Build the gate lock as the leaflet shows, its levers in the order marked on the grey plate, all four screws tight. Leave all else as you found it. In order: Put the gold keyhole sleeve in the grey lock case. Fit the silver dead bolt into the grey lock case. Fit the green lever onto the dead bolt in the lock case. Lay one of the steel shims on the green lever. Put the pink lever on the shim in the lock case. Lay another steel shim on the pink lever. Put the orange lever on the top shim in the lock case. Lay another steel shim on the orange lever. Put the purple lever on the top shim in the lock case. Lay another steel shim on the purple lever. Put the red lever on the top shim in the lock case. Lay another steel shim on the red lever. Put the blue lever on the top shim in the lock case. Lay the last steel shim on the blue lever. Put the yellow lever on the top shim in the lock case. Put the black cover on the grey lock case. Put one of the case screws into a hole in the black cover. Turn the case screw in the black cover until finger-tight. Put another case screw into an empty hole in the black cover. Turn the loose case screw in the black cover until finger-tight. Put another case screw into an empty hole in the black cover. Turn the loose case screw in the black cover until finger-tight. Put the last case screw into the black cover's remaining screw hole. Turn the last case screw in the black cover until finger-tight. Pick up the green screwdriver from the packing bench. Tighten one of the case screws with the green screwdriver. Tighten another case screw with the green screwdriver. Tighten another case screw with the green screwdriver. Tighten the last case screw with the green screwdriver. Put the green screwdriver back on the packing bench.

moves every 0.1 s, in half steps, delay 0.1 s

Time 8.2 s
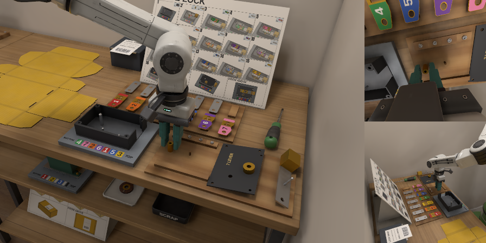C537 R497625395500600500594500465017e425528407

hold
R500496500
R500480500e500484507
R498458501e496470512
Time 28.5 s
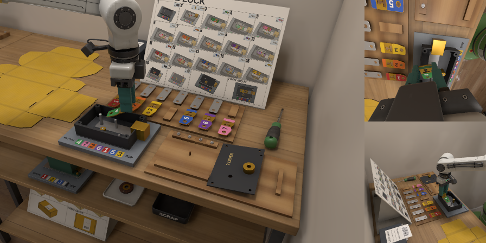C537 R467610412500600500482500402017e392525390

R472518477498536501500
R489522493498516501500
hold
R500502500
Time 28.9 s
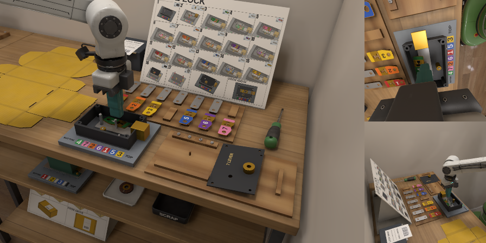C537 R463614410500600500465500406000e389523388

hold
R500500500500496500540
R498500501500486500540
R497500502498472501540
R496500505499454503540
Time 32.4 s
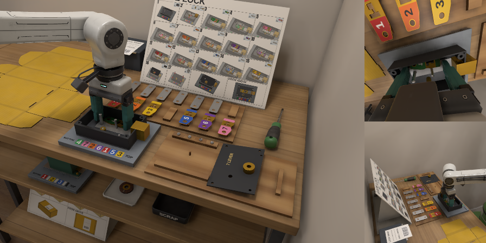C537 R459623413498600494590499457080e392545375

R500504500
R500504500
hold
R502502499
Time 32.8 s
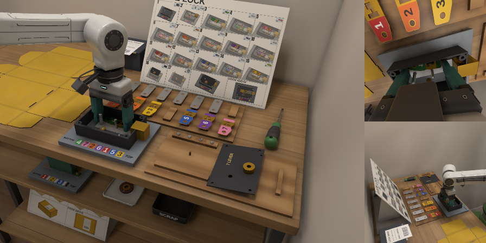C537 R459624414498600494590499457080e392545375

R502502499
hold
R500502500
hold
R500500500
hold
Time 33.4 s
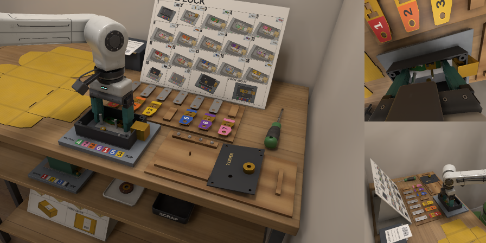C537 R459624413498600494590499457080e392545375

hold
hold
hold
hold
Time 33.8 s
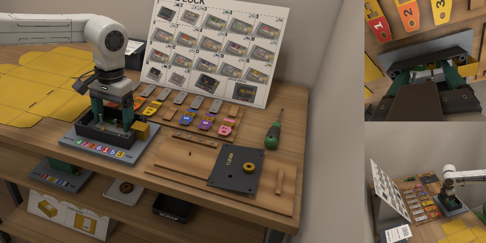C537 R459624414498600494590499457080e392545375

hold
R500500500500500500460
R500500500500500500460
R500500500500500500460
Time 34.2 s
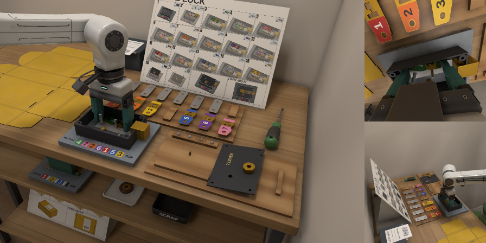C537 R459624414498600494590499457080e392545375

hold
hold
R501500497500500500460
R501500497500500500490
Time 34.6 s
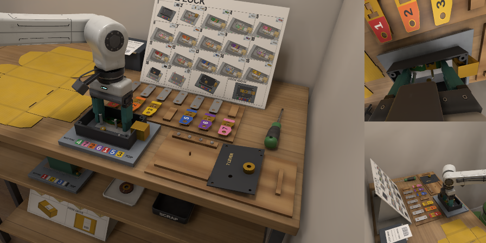C537 R459624414498600494590499457073e392545375

R500500500500500500490
R500496500500500500490
R500486500
R499472498
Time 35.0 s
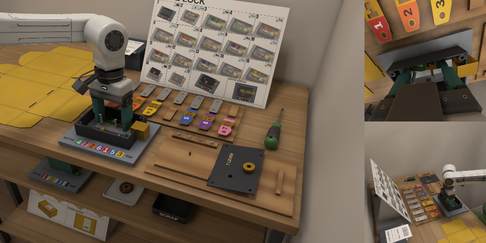C537 R459624413498600494590499457073e392545375

R499464498
R499458498
R499458498502498499500
R495468491508494497500
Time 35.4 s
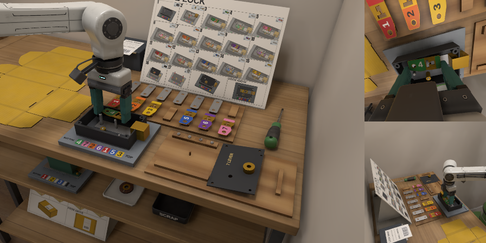C537 R459616413498600494590500457073e390543375

R488486481518490496500
R485500479524490492500
R489508483519492493500
R494508490511494495500
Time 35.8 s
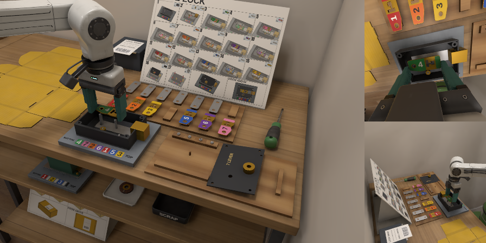C537 R456614410502600508593501464073e383543365

R499504494
hold
R500500500
R500500500
R500500500
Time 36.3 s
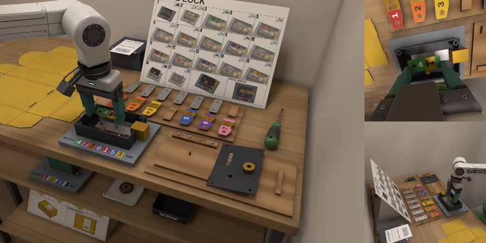C537 R456615409503599510594501465073e383543363

R500506500
R499512498498502501500
R499518498
R500522500
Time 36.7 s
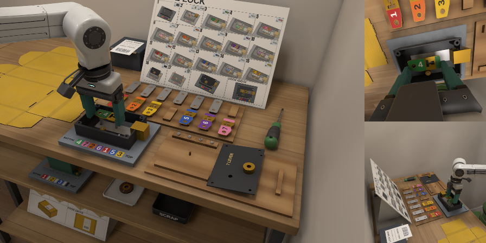C537 R456616409503599510593501464073e383544363

R499526498
R497526499
R498524501
R500520500500500500510
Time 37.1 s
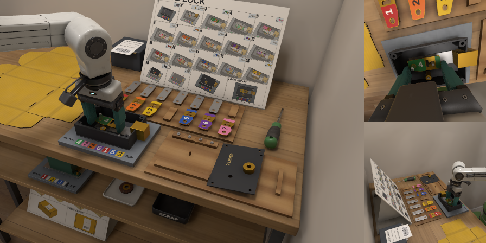C537 R456622409503599510593501464073e384546363

R502512499500500500507
hold
hold
hold
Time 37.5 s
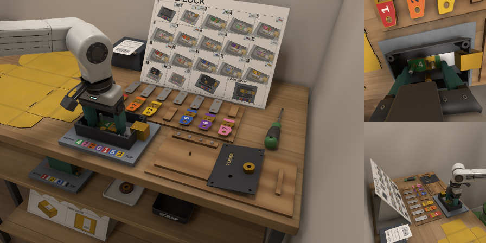C537 R456624409503600510593501464080e385547362

hold
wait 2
R500474500
R500450504500500500460
R504436530498500501460
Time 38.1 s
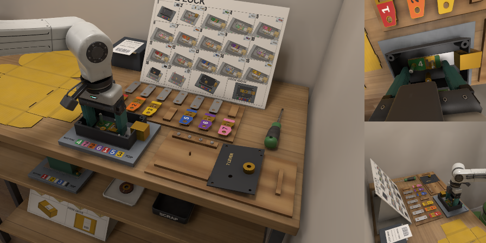C537 R456620409503599510593501464080e384545363

R510438562498500501460e514470557
R518460594497500502500
R522484616494500501500
R524498626496500500467
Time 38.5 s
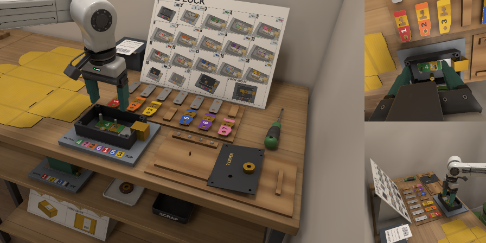C537 R458610421502600508593501464070e387541373

R522500627496500500500e569480582
R522500627497500502500e577474582
R522500627497500502500e586474578
R521502621497498502500e592474570
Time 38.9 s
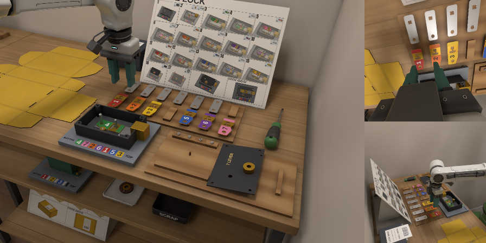C537 R464610451500600503593501464037e407536395

R518506613498498501500e598474564
R514528583498500501500
R507552550
R501560521
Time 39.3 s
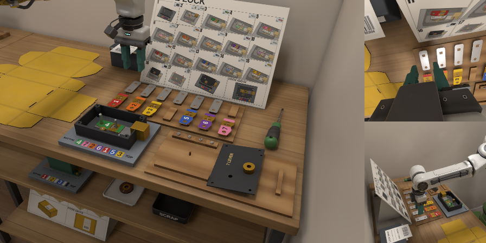C537 R467612470500600499594500465037e423532404

R497548507
R497528499
hold
hold
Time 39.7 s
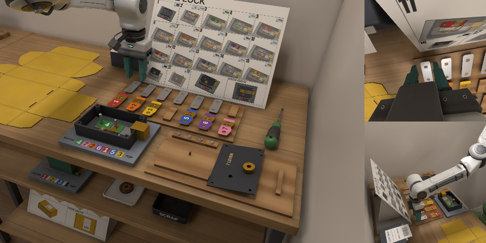C537 R468622473500600500594500465037e430535404

hold
hold
R498508501
R498516501
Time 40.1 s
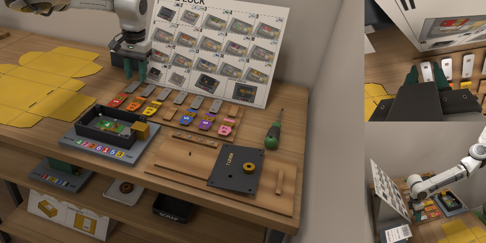C537 R467623473500600500594500465037e431536404

R500520500
R502516499500500500462
R501510497
hold
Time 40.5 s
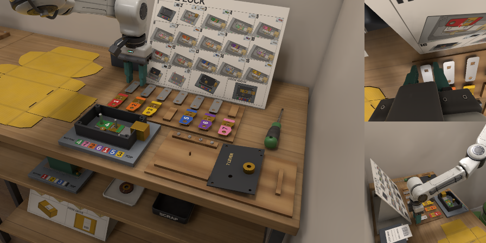C537 R467626473500600500594500465037e433537404

hold
hold
hold
R500496500
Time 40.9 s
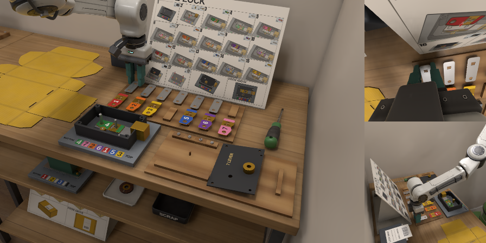C537 R467626473500600500594500465025e433537404

R500476500
R499452498500502500500
R499428484500512500500e445474499
R499418463500526500500
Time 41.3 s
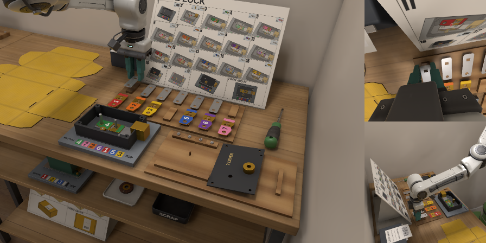C537 R467620472500600500593500463025e429535404

R494442429499550498500
R492478399497572499500
R493498382498584501500e418508454
R494500379498586501500e424500457
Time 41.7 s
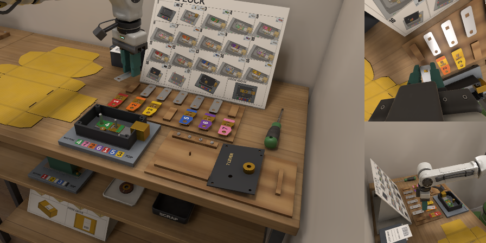C537 R466610456500600501571501430025e412534399

R491500379497586499500e432496458
R491500379497586499500e438490461
R492500380498586501500
R492502385498584501500
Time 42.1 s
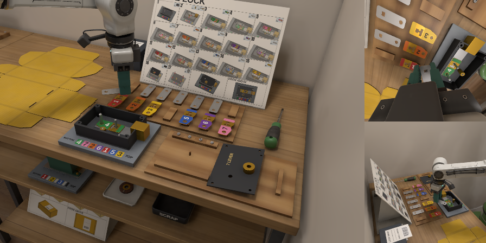C537 R464610431500600501517501401025e397533390

R494504398497574499500
R493508417497560499500
R496518448500538500500
R498526478500516500500
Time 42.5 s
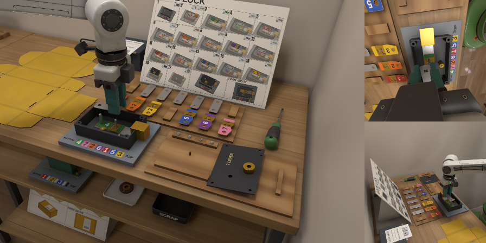C537 R463612411500600500466500406025e388530384

R500520493
hold
hold
hold
R501504502501502502500
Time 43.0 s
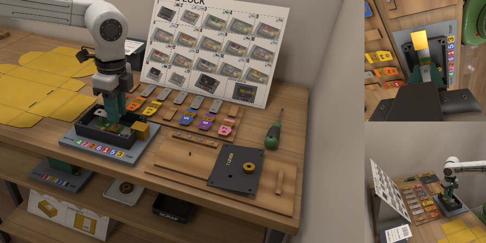C537 R463615410500600500465500406025e389531383

R501512502500502504500
R500518500
R500522500
R500524500
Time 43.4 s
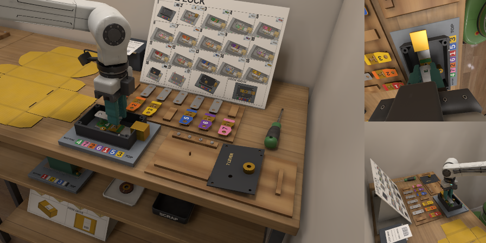C537 R463618410498600500464499407025e390532384

R500524500
R500520500
R500516500500500500515
R500510500
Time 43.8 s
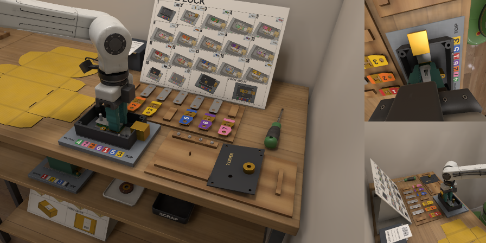C537 R463623410498600500464499407025e391535383

hold
hold
hold
hold
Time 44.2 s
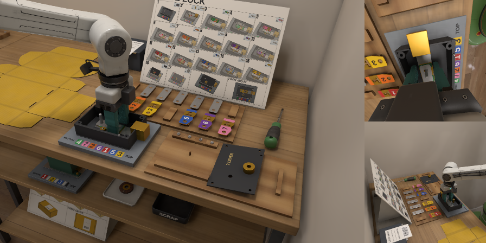C537 R463624410498600500464499407040e392535383

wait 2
R500476500
R504454500500498500503
R528438504500484500500
R557438509500466500500e531498530
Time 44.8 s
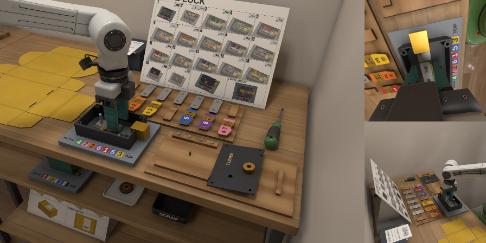C537 R464617410498600500466499406040e391532385

R591458514500446500500e565522540
R612484518500430500500e592546539
R625500519502424499500e606554535
R625502519502424499500e612548529
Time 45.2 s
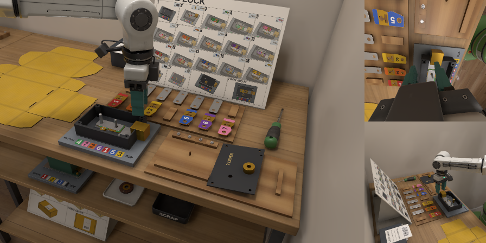C537 R481610413498600499500499400043e403537391

R625500519502424499500e615540523
R623500520502422499500e618532519
R624500522502422499500e619522518
R624500522502424499500e622514514
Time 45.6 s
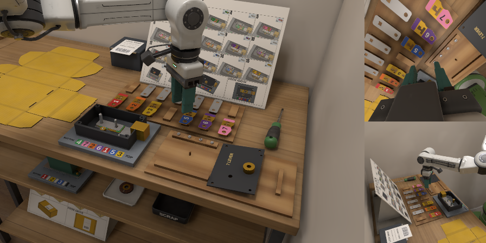C537 R510610418499600499560500420043e434547398

R620504520502426499500e618506509
R609512517502432499500e609500501
R574534513503454498500
R537554510503478498500
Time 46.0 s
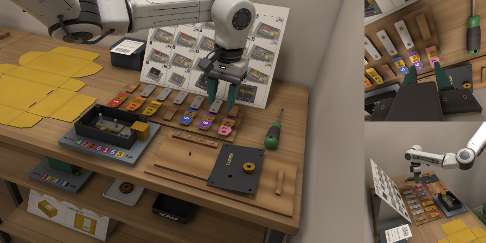C537 R534612421499600499591500459043e456547398

R513554506502492499500
R504540502
R500520500
R498506501
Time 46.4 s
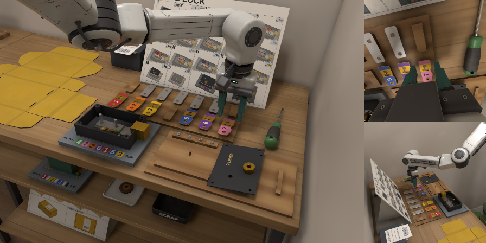C537 R537622422499600500594500465043e460550396

hold
hold
hold
R500506500
R498514501
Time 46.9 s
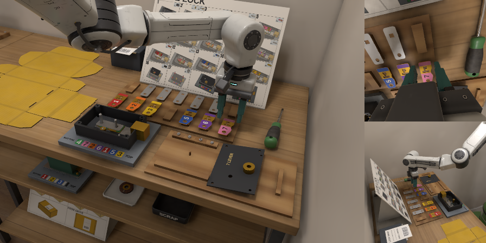C537 R537623422500600500593500464043e460550396

R498518501
R498516501502498499460
R500510500502498499460
R500502500500500500460
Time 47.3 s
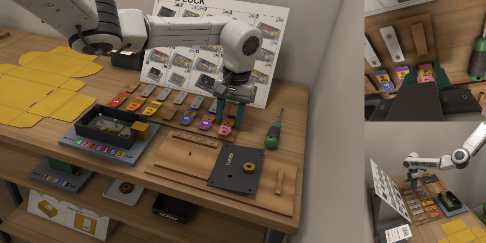C537 R537626423500600500594500465043e460551395

hold
R500498500500500500460
hold
R500496500
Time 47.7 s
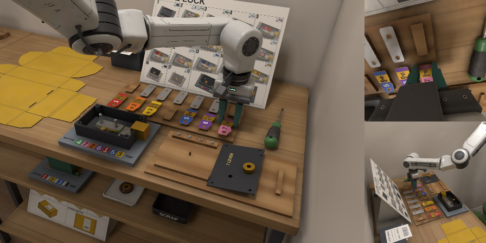C537 R537626423500600500594500465031e460551395

R500480500
R499458498
R489432497500506500500e475480520
R472418493500518500500e458476524
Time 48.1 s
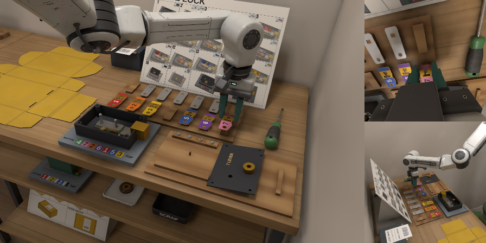C537 R536618422500600501593500463031e457549397

R434440489498540501500e427486515
R402474483498560501500e400498501
R384494480498570501500e384500492
R381500479498572501500e383492485
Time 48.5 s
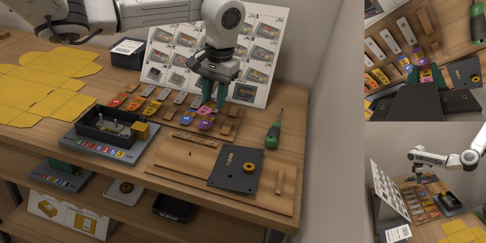C537 R518610419501600501573500431031e438548398

R380500478498574501500e383484483
R379502479499574503500e384474480
R379502479501574502500e386466476
R381500479498574501500
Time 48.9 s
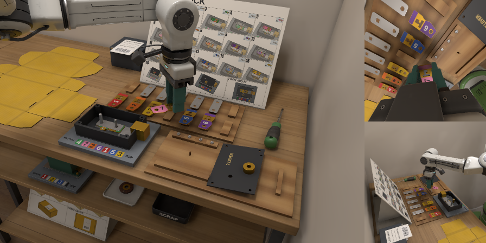C537 R493610415500600501528501404031e413543393

R381500479498574501500
R384502480498570501500
R397506481498562501500
R418510485500550500500
